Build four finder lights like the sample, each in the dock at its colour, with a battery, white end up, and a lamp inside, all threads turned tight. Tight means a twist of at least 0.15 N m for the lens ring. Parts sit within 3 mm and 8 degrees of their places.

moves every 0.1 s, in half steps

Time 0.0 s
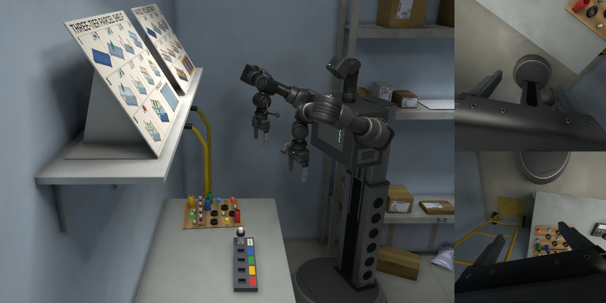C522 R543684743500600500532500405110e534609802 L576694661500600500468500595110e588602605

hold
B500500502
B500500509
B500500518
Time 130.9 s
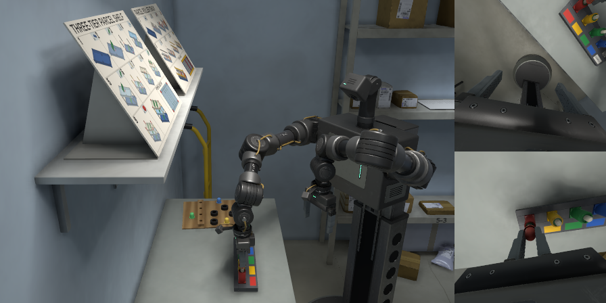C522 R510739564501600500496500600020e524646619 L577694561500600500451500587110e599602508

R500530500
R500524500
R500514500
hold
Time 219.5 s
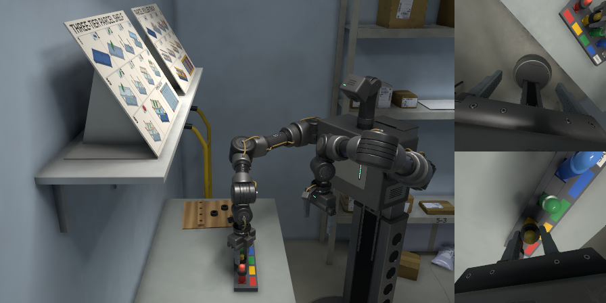C522 R511747579500600500580500560037e513653635 L577694561500600500451500587110e599602508

R500500500500622500500
R500500500500622500500e500500500
R500500500500624500500e500498498
R498500500500624500500e501496496
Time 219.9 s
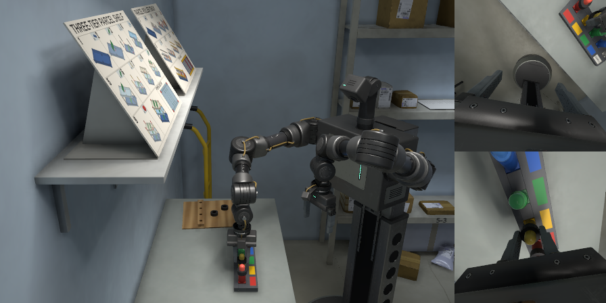C522 R511747579500600500598500481037e513653635 L577694561500600500451500587110e599602508

R498500500500622500500e500504500
R500500500500598500500e500500500
R500500500500554500500
hold
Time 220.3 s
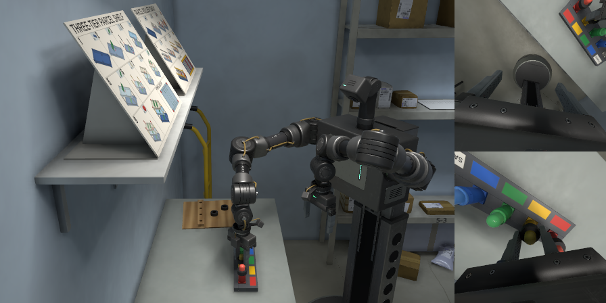C522 R511747579500600500569500427037e513653635 L577694561500600500451500587110e599603508

hold
hold
R500500500500500502510
hold
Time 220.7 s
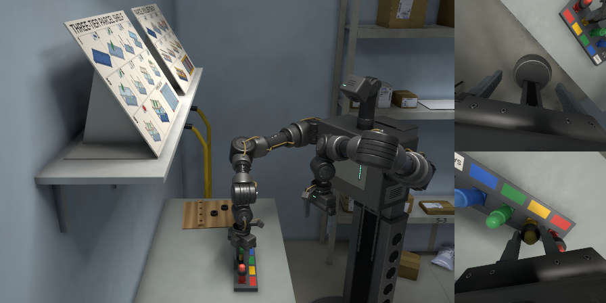C522 R511747579500600500566500425046e513654635 L577694561500600500451500587110e599602508

hold
hold
R500500500500474500500
R500500500500430500500
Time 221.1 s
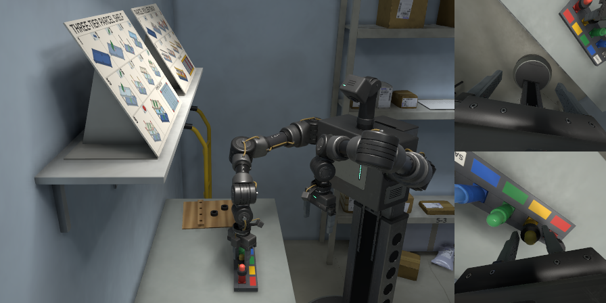C522 R510747579500600500574500433047e513653635 L577694561500600500451500587110e599603508

R500500500500394500500e502474490
R500500502500382500500
R500498502500378500500
R502498502500378500500e509466485
